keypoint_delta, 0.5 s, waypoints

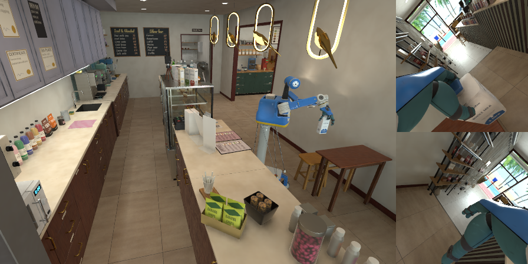R 1174 699 1780, 0 100 0, 51 0 -86, 96, tips 15 -12 123, 21 106 124, 4 106 125. L 1424 808 2191, 0 100 0, -20 0 98, 55, tips 15 -15 125, 21 -84 126, 4 -85 125. Base. Camera 1099, 0 41 91, 100 0 0

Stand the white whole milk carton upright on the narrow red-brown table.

R499500500500499500500499500 L628640482503500486497499514t501479496i499513499m500508499 B500500500
